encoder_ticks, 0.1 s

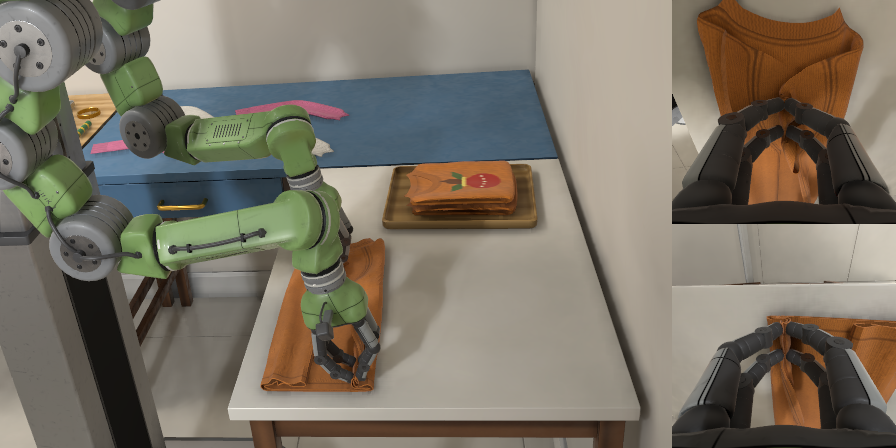R joints 2 -34 51 83 145 109 -37, 428 -207 808, 19 0 -98, -98 -1 -19, 1, tips 18 -8 147, 18 9 146, -18 9 146, -18 -8 147. L joints -24 -41 48 94 139 111 -13, 361 98 811, 20 1 -98, 98 1 20, 0, tips 18 7 147, 18 -7 146, -18 -7 147, -18 9 147. Torso joints 736. Base. Camera 569 -1146 1562, -14 87 -48, 99 10 -9
2067,1666,2632,2992,3701,3286,1628,1,18,-8,147,18,9,146,-18,9,146,-18,-8,147,1778,1582,2594,3123,3628,3314,1905,0,18,7,147,18,-7,146,-18,-7,147,-18,9,147,736,0,0,2048

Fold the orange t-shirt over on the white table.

2068,1666,2644,2979,3685,3319,1611,34,18,-29,147,18,29,147,-18,29,146,-18,-30,146,1784,1583,2607,3111,3625,3349,1881,33,18,28,147,18,-29,146,-18,-30,147,-18,29,147,736,0,0,2048
